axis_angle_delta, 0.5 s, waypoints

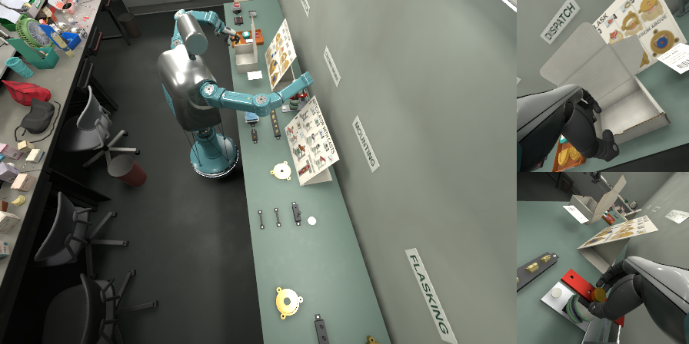R 585 -378 134, 0 0 -100, 43 90 0, 30, tips 15 24 124, 23 69 125, 7 69 125. L 462 238 172, 1 0 -100, -99 17 -1, 24, tips 16 -20 106, 16 -74 107, 6 -43 74. Base. Camera -143 -1184 1168, 20 39 -90, 85 -52 -3

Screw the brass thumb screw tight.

right position: 0.1 0.1 -0.1; rotation: 0.00 0.01 1.00 15.6; gripper: 2.1; thumb: 0.0 0.4 0.0; index: 0.0 -0.5 0.0; middle: 0.0 -0.4 0.0
left position: 0.0 0.0 0.0; gripper: 2.4; thumb: 0.0 0.0 0.0; index: 0.0 0.0 0.0; middle: 0.0 0.0 -0.1
base: 0.0 0.0 0.0
